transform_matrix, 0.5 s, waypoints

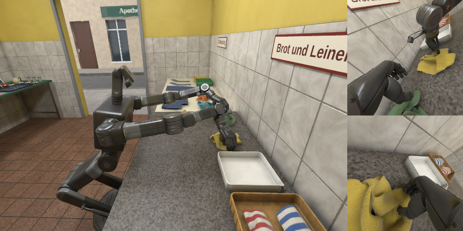R 713 -126 15, 0 0 -100, 50 -86 0, 44, tips 15 17 124, 21 76 125, 4 76 125, -12 77 121, -28 79 109. L 742 159 111, 24 -35 -91, -51 75 -43, 50, tips 15 -14 125, 21 -80 126, 4 -79 126, -13 -80 121, -28 -82 109. Base. Camera 381 -968 604, 1 91 -41, 100 -3 -3
right matrix: 0.863 0.505 0.000 0.713 0.505 -0.863 0.001 -0.126 0.001 -0.001 -1.000 0.015; gripper: 0.044; thumb: 0.015 0.017 0.124; index: 0.021 0.076 0.125; middle: 0.004 0.076 0.125; ring: -0.012 0.077 0.121; little: -0.028 0.079 0.109
left matrix: -0.828 -0.508 0.236 0.742 -0.560 0.749 -0.354 0.159 0.003 -0.425 -0.905 0.111; gripper: 0.050; thumb: 0.015 -0.014 0.125; index: 0.021 -0.080 0.126; middle: 0.004 -0.079 0.126; ring: -0.013 -0.080 0.121; little: -0.028 -0.082 0.109
base: 0.000 0.000 0.000

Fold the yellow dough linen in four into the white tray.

right matrix: 0.863 0.505 0.000 0.712 0.505 -0.863 0.000 -0.126 0.000 0.000 -1.000 0.011; gripper: 0.043; thumb: 0.015 0.020 0.124; index: 0.021 0.074 0.126; middle: 0.004 0.075 0.125; ring: -0.012 0.074 0.121; little: -0.028 0.076 0.109
left matrix: -0.828 -0.508 0.236 0.742 -0.560 0.750 -0.352 0.159 0.002 -0.424 -0.906 0.110
